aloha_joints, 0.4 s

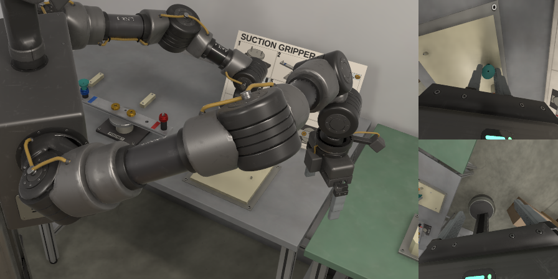R joints 126 25 -126 89 -72 33 148, 574 -268 418, 0 0 -100, 0 -100 0, 110. L joints 75 19 -110 55 -62 2 -122, 601 258 42, -1 0 -100, 95 32 -1, 26. Torso joints 939. Base. Camera 104 -1017 1311, 22 71 -67, 96 -26 3
[1.305, 0.338, -1.918, 0.966, -1.075, 0.036, -2.136, 0.24, 2.197, 0.440, -2.204, 1.547, -1.252, 0.567, 2.588, 1.00, 0.939, 0.000, 0.000, 0.000]

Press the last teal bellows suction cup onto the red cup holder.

[1.406, 0.500, -1.880, 1.310, -1.160, -0.037, -2.081, 0.22, 2.198, 0.440, -2.202, 1.550, -1.253, 0.567, 2.591, 1.00, 0.939, 0.000, 0.000, 0.000]
